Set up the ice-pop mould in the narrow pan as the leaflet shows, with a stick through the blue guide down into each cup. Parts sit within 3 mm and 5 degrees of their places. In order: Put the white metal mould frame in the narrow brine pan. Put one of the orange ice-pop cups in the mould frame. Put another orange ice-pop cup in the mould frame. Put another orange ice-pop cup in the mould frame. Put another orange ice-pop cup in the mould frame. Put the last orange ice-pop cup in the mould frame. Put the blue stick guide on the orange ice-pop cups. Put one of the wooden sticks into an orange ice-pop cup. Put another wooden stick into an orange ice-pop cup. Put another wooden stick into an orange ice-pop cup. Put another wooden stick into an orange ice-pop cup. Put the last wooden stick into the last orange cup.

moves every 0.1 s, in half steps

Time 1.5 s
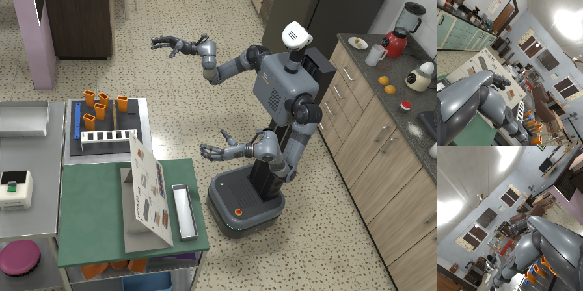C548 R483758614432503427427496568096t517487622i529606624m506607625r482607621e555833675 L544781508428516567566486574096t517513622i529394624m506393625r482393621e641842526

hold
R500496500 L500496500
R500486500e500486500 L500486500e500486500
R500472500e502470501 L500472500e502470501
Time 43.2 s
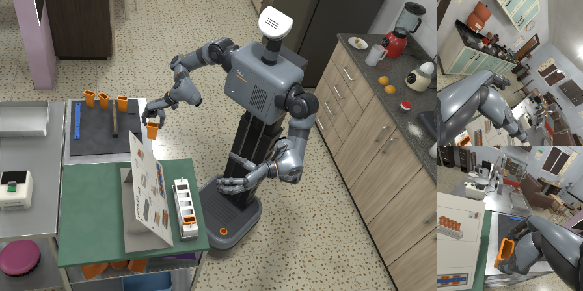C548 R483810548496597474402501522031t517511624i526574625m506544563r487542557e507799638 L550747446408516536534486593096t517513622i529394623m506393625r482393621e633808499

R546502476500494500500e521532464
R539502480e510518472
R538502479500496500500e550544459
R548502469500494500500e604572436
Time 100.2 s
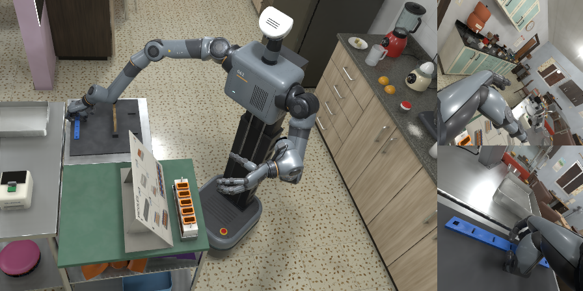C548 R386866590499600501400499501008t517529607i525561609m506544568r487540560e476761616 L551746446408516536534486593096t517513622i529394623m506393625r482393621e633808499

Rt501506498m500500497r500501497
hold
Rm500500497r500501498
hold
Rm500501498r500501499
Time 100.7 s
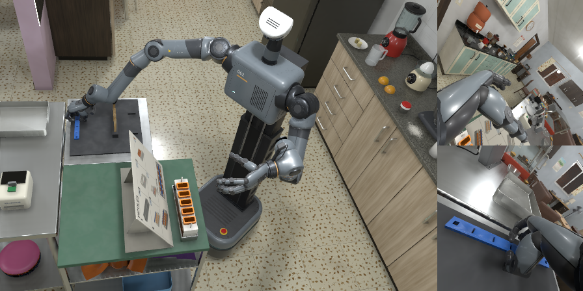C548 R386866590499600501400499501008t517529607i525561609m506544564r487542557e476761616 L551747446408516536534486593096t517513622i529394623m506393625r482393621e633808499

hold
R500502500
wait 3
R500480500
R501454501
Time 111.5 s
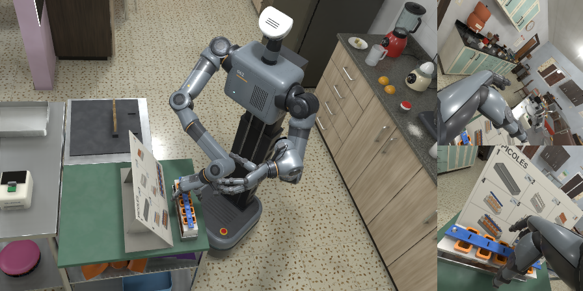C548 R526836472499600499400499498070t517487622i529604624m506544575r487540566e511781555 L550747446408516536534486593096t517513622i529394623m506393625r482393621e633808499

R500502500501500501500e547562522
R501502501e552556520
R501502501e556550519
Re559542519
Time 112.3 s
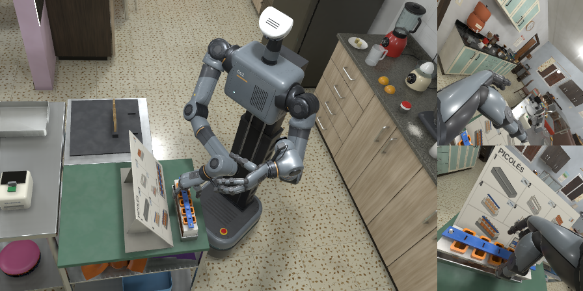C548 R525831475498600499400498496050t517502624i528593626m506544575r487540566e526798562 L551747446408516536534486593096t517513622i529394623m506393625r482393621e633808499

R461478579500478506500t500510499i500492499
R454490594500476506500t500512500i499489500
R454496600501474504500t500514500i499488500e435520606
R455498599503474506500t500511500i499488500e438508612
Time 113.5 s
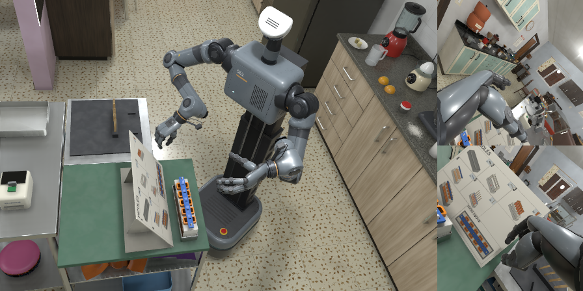C548 R495826536488599494419487443011t517526623i525563625m506544574r487540566e497787640 L550746446408516536534486593096t517513622i529394623m506393625r482393621e633808499

R439496587500474506500r500500501e494350617
R429496582500474506500t500501500
R426496571500474506500
R433496557500478506500m500500499
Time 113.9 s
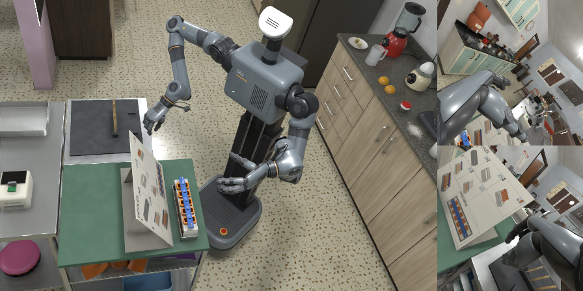C548 R480825554485599491432484429012t517526624i525566625m506544575r487540567e497752661 L550746446408516536534486593096t517513622i529394623m506393625r482393621e633808499

R439496546500480503500e520410519
R429498541500478503500e533464530
R412498546500478506500e532488525
R401496546500478506500
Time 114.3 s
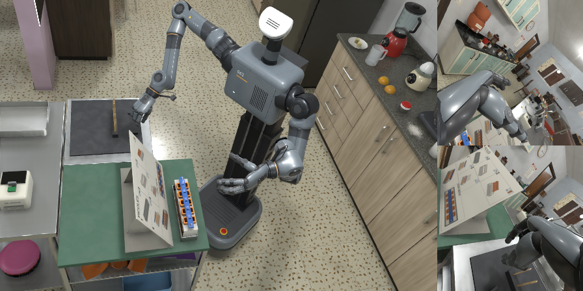C548 R464825563484598489445482418012t517526624i525566625m506544575r487540567e502739666 L551747446408516536534486593096t517513622i529394623m506393625r482393621e633808499

R398496543500476506500
R401496537500476506500
R407496535500480506500
R428506525498484504500
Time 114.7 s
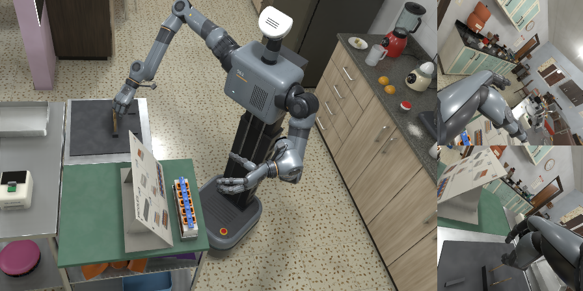C548 R443824572483597486461480410012t517527624i525566625m506544575r487540567e501737664 L550747446408516536534486593096t517513622i529394623m506393625r482393621e633808499

R457522515500490503500
R481522506
hold
hold
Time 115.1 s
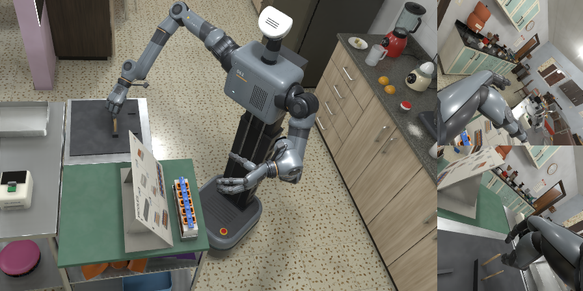C548 R437828574482597485465479409012t517527624i525566625m506544575r487540567e499740663 L550746446408516536534486593096t517513622i529394623m506393625r482393621e633808499

R501500499
hold
hold
R496518501t500501500i500499500
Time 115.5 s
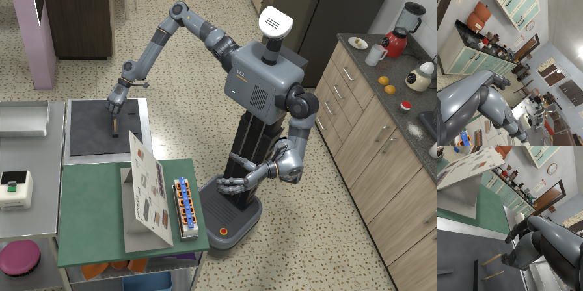C548 R437828574482597485465479409012t517527624i525566625m506544575r487540567e499740663 L550747446408516536534486593096t517513622i529394623m506393625r482393621e633808499

R494536500t500505500i500495500
R493542498500498500500
R494540500501498499500t500504500i500495500
R497524500t500504500i500495500
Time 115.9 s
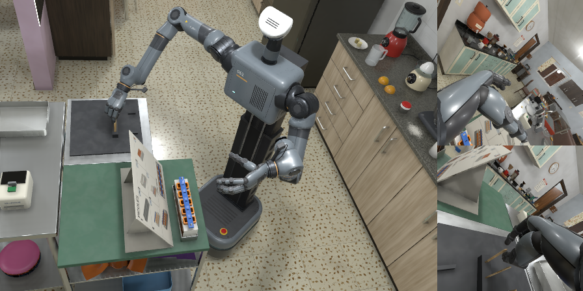C548 R435836574483597485466480408005t517531624i525561625m506544575r487540567e497747661 L550747446408516536534486593096t517513622i529394623m506393625r482393621e633808499

Rt500504500i500495500
Rt500504500i500494500
Rt500504500i500494500
Rt500504500i500494500
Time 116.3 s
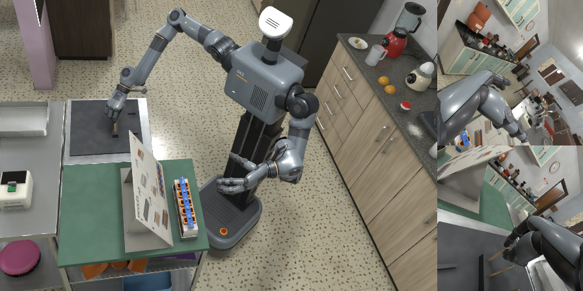C548 R436837574483597485466480408000t517536624i524555625m506544575r487540567e497748661 L550746446408516536534486593096t517513622i529394623m506393625r482393621e633808499

Rt500504500
Rt500505500i500497499
Rt500502499i500496498r500500499
Rt501505498i500492497m500500498r500500498
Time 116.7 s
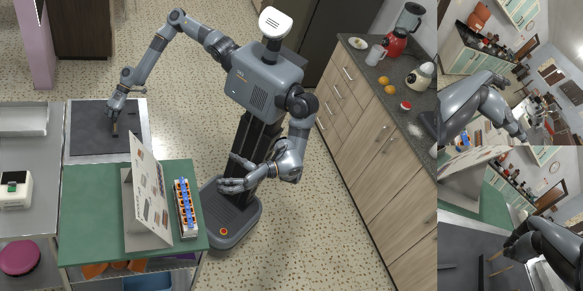C548 R435837574483597485466480408000t516539624i524552625m506544575r487540567e497748661 L550747446408516536534486593096t517513622i529394623m506393625r482393621e633808499

Rt501505498i499492497m500500497r500500497
Rt501506498m500500497r500500497
Rm500500497r500500497
Rm500500497r500500497
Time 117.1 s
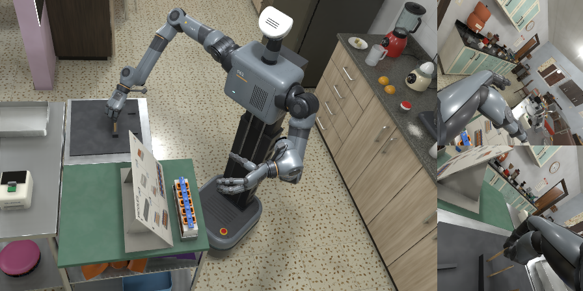C548 R436837574483597485466480408000t516539623i524551625m506544571r487540563e497748661 L550747446408516536534486593096t517513622i529394623m506393625r482393621e633808499

Rt502506498m500500497r500500497
hold
Rm500500497r500501497e496492498
hold
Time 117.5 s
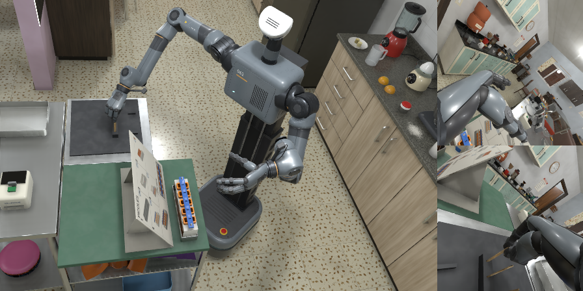C548 R435837574483597485466480408000t516539623i524551625m506544568r487541560e497747661 L550746446408516536534486593096t517513622i529394623m506393625r482393621e633808499

hold
hold
hold
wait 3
Re499494501
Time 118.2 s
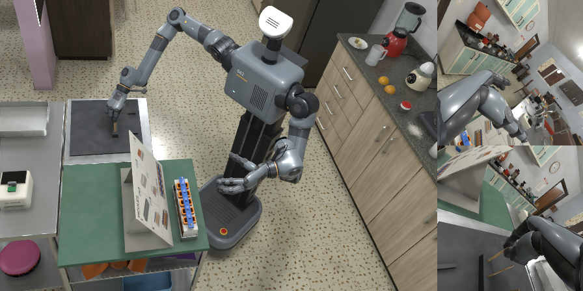C548 R435837574483597485466480408000t516539623i524551625m506544566r487541559e497747661 L550747446408516536534486593096t517513622i529394623m506393625r482393621e633808499

Re500494500
R503502500e500498503
Re504500504
Re532562525
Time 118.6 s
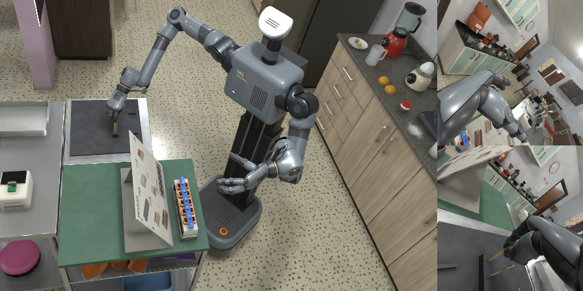C548 R435837574482597485465480408000t516539623i524551625m506544566r487541559e497746661 L550746446408516536534486593096t517513622i529394623m506393625r482393621e633808499

R501500499e545592532
Re547594525
R506484503501498499500e532552514
R501462501e514506509
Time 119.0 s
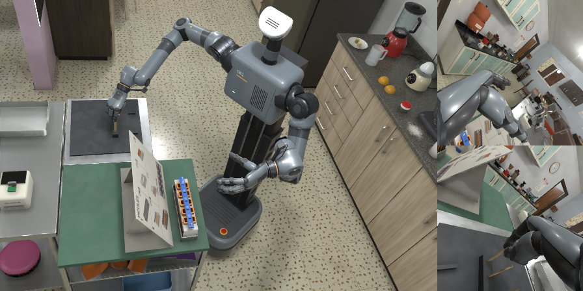C548 R436835574483597485466480408000t516539623i524551625m506544566r487541559e505762666 L550746446408516536534486593096t517513622i529394623m506393625r482393621e633808499

R503436497
R507414493
R522406482
R541410470
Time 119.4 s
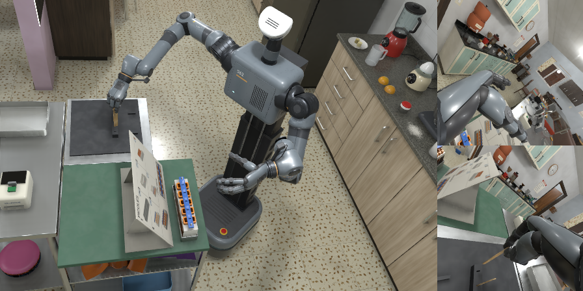C548 R438819572483597485466480408000t516539623i524551625m506544566r487541559e507755669 L550747446408516536534486593096t517513622i529394623m506393625r482393621e633808499

R557428456
R570450443499498499500
R578472437
R582486432
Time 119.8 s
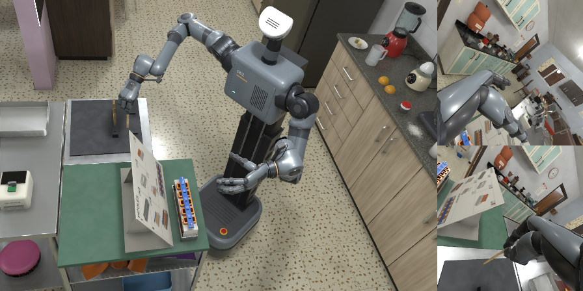C548 R454807559483597485466480408000t516539623i524551625m506544566r487541559e508757670 L550747446408516536534486593096t517513622i529394623m506393625r482393621e633808499

R582492430
R582494430
R579494427500498500500
R577494424
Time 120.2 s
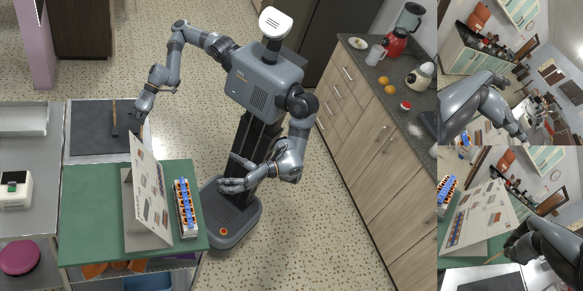C548 R472805543483597485467480408000t516539623i524551625m506544566r487541559e502763663 L550746446408516536534486593096t517513622i529394623m506393625r482393621e633808499

R573494419500498497500
R568494418
R564492416
R564492413
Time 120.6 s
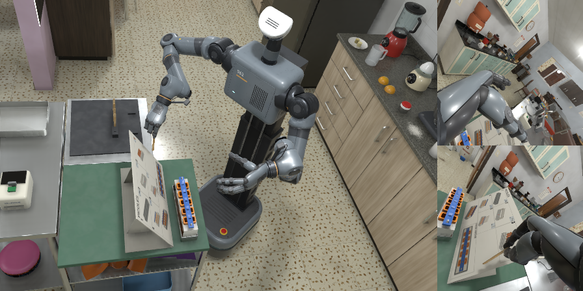C548 R485804527484598486467481408000t516539623i524551625m506544566r487541559e492773646 L550747446408516536534486593096t517513622i529394623m506393625r482393621e633808499

R562492410
R562492408
R562492408500498500500t503506498m500501499r500501499
R559492407
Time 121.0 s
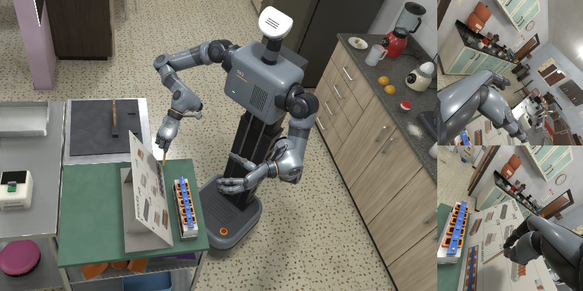C548 R500802505484598486468481407000t517539623i524551625m506544566r487542558e487785620 L550747446408516536534486593096t517513622i529394623m506393625r482393621e633808499

R556492407499498499500
R557492409499498499500
R557494409e514502392
R556494407
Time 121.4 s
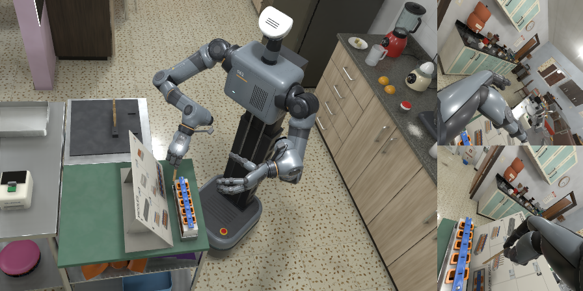C548 R512801484485598486468482407000t517538623i524551625m506545565r487542558e489788595 L550746446408516536534486593096t517513622i529394623m506393625r482393621e633808499

R555492409499498499500
R556492410
R556492410
R555494409
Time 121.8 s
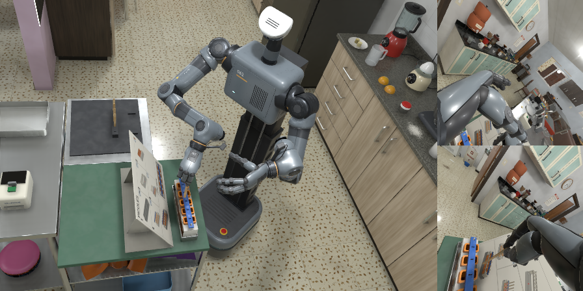C548 R525800464486598486469482407000t517538623i524551625m506545565r487542558e497786573 L550747446408516536534486593096t517513622i529394623m506393625r482393621e633808499

R547510418499498499500
R539532434e534490452
R524546458e524500475
R508548482
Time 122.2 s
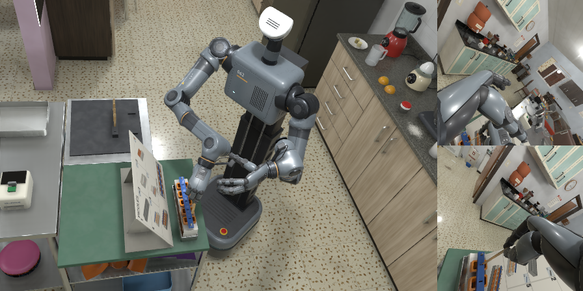C548 R532807452486598486470482406000t517538623i524551625m506545565r487542558e505783560 L551747446408516536534486593096t517513622i529394623m506393625r482393621e633808499

R500534497
hold
R499502501
hold
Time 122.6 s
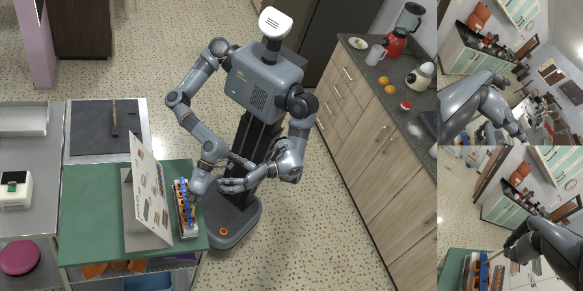C548 R532810452486598485470482406000t517538623i524551625m506545565r487542558e506785561 L550746446408516536534486593096t517513622i529394623m506393625r482393621e633808499

hold
hold
R493502498
R489504497
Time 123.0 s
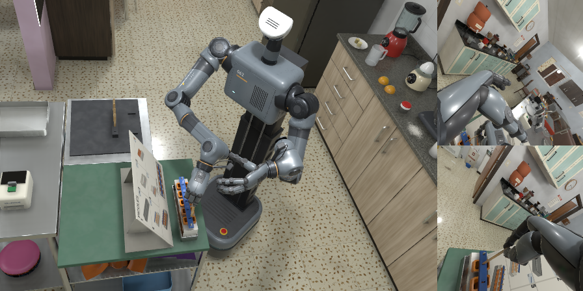C548 R531810451486598485470482406000t517538623i524551625m506545565r487542558e506785561 L550747446408516536534486593096t517513622i529394623m506393625r482393621e633808499

R490508498
R496510498
R500514500
R500514500
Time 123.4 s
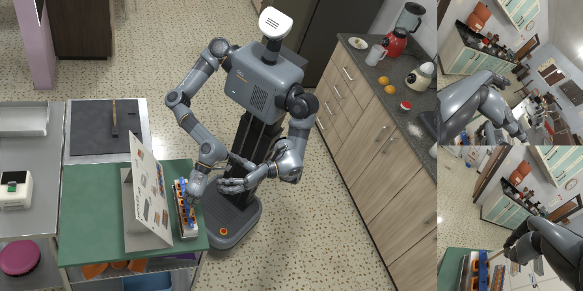C548 R531813451486598485470482406000t517538623i524551625m506545565r487542558e506785562 L550747446408516536534486593096t517513622i529394623m506393625r482393621e633808499

R500508500
hold
hold
hold
R501522501
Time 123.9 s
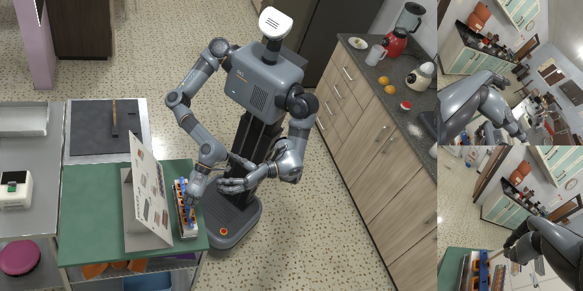C548 R531813451486598485470482406000t517538623i524551625m506545565r487542558e506786562 L550747446408516536534486593096t517513622i529394623m506393625r482393621e633808499

R501544501
R500560500
R500564500
R501560501e507512507
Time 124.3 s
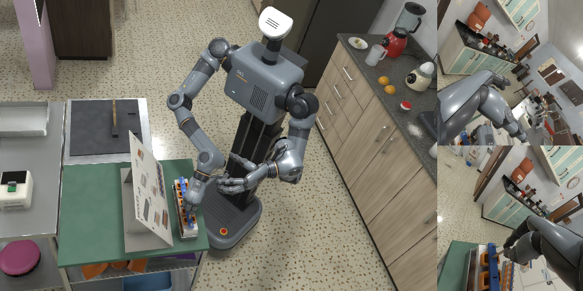C548 R531827451486598486470482406000t517538623i524551625m506545565r487542558e508789564 L550747446408516536534486593096t517513622i529394623m506393625r482393621e633808499

R500546500
R500526500
hold
hold
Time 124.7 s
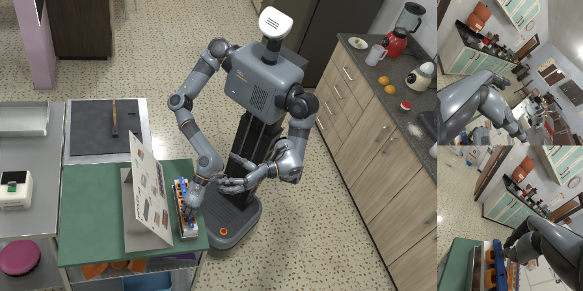C548 R531831451486598485470482406000t517538623i524551625m506545565r487542558e509790565 L550747446408516536534486593096t517513622i529394623m506393625r482393621e633808499

R499500501
hold
hold
R500500500t501503499i500497499
Rt500501500i500499500
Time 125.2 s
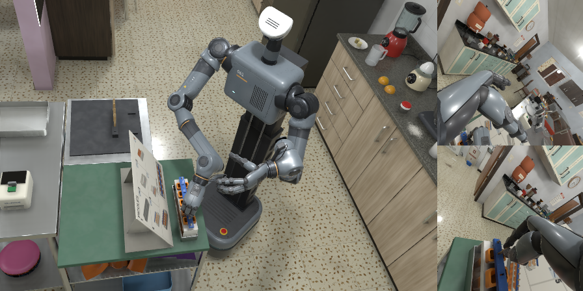C548 R531831451486598485470482406000t517538623i524551625m506545565r487542558e509790565 L550747446408516536534486593096t517513622i529394623m506393625r482393621e633808499

Rt500499500i500501500
R500500500t500498500i500501500
Rt500498500i500502500
Rt500497500i500503500
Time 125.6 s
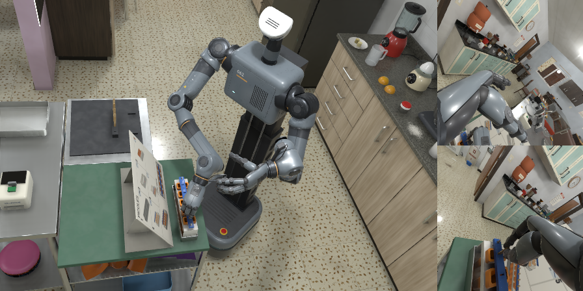C548 R531832451486598485470482406000t516536623i524552625m506545565r487542558e509790565 L550747446408516536534486593096t517513622i529394623m506393625r482393621e633808499

Rt500491500i501511500m500499504r500499503
R500496500t500490500i501513500m500500506r500499505
R501478501t501493500m500500506r500499505
R498462507m500500505r500499505
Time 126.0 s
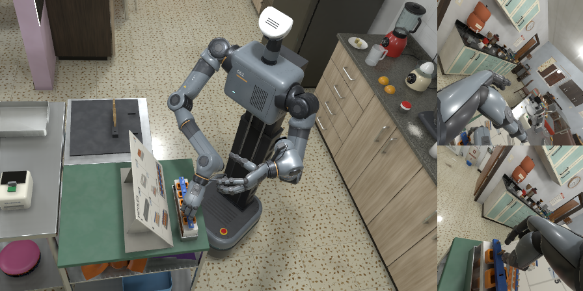C548 R531830451486598485470482406011t516527623i525565625m506544571r487541562e508790565 L550747446408516536534486593096t517513622i529394623m506393625r482393621e633808499

R482466536500500503500m500499504r500499504
R463482569500500506500
R451494589498502507500r500500502e450512579
R448498594498502507500e450508587
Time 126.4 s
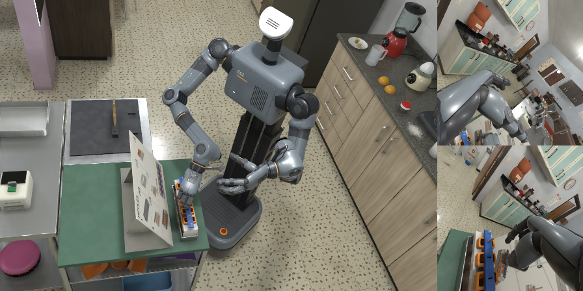C548 R524825463483597484470480407012t517526623i525566625m506543575r487540566e501792576 L551747446408516536534486593096t517513622i529394623m506393625r482393621e633808499

R448500597498500507500e455504593
R450502596500500508500e462500598
R451500594501502507500e468494598
R451500594500502506500e471486601
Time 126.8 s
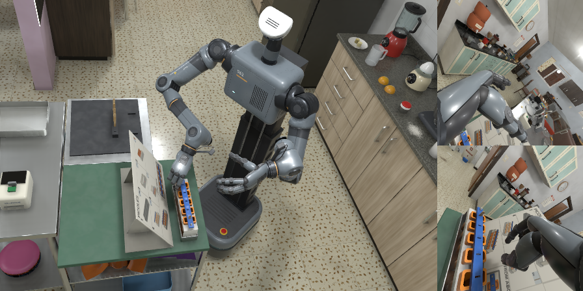C548 R514825482478596483471477407012t517526623i525566625m506543575r487540567e492792597 L550746446408516536534486593096t517513622i529394623m506393625r482393621e633808499

R450502596498502507500e475478605
R448502597498502507500
R450500596500502508500
R451502594500500508500
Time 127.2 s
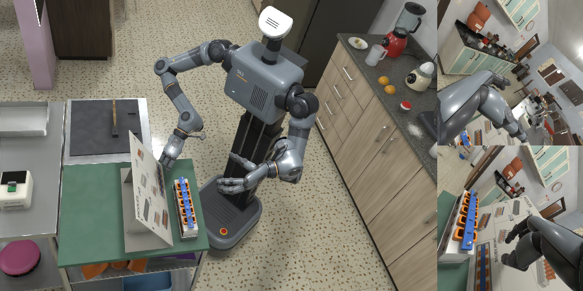C548 R502824505472594482471474408012t517526623i525566625m506543575r487540567e488786620 L550747446408516536534486593096t517513622i529394623m506393625r482393621e633808499

R450500593498500507500
R447500593498502507500e499428602
R445500594498502507500e505416591
R444502593498502507500e512410584
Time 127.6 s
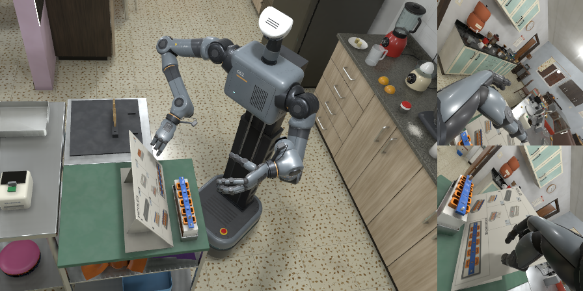C548 R490824525467592480472471409012t517526623i525566625m506543575r487540567e488771643 L550747446408516536534486593096t517513622i529394623m506393625r482393621e633808499

R441502590498502507500
R440500585498502507500
R436500584498502507500
R435500582498500507500
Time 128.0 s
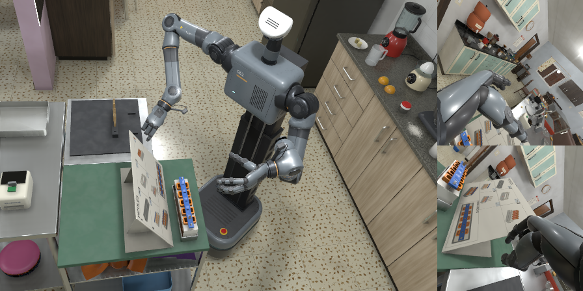C548 R477824545462590480472468410012t517526623i525566625m506543575r487540567e493749656 L550746446408516536534486593096t517513622i529394623m506393625r482393621e633808499

R430500581500500508500e507380496
R429500579498502507500
R426500574497502506500
R425500569498500504500
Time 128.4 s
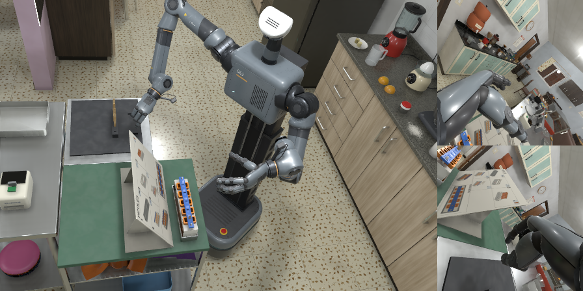C548 R462824562457588479474466410012t517526623i525566625m506543575r487540567e493722650 L550746446408516536534486593096t517513622i529394623m506393625r482393621e633808499

R419498569498502507500
R418498573498502507500
R422498575498502507500
R428502566498502507500
